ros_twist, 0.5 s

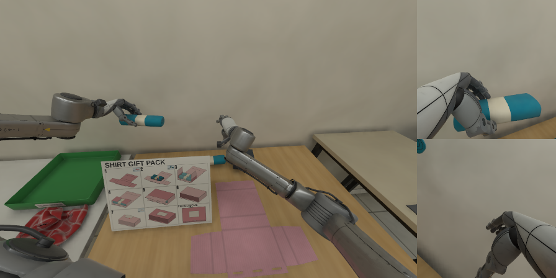R 754 121 231, 52 26 -81, 71 40 58, 104, tips 9 -10 133, 25 112 135, 7 113 135, -11 113 131. L 601 503 339, 40 -40 -82, -89 -36 -26, 51, tips 13 -16 134, 25 -80 136, 7 -86 135, -11 -89 131. Base. Head 15 38. Camera 139 26 665, 76 21 -62, 26 -96 0

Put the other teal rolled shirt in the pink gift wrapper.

right_twist: {linear: {x: -0.046, y: 0.056, z: -0.073}, angular: {x: 0.14, y: 0.44, z: -0.14}}
right_gripper: {position: 0.104}
right_thumb: {thumb_x: 0.000, thumb_y: 0.000, thumb_z: 0.000}
right_index: {index_x: 0.000, index_y: 0.000, index_z: 0.000}
right_middle: {middle_x: 0.000, middle_y: 0.000, middle_z: 0.000}
right_ring: {ring_x: 0.000, ring_y: 0.000, ring_z: 0.000}
left_twist: {linear: {x: 0.000, y: 0.000, z: 0.000}, angular: {x: 0.00, y: 0.00, z: 0.00}}
left_gripper: {position: 0.036}
left_thumb: {thumb_x: 0.000, thumb_y: 0.000, thumb_z: 0.000}
left_index: {index_x: 0.000, index_y: 0.000, index_z: 0.000}
left_middle: {middle_x: 0.000, middle_y: 0.000, middle_z: 0.000}
left_ring: {ring_x: 0.000, ring_y: 0.000, ring_z: 0.000}
cmd_vel: {linear: {x: 0.000, y: 0.000}, angular: {z: 0.000}}
head: {pan: 0.00, tilt: 0.00}
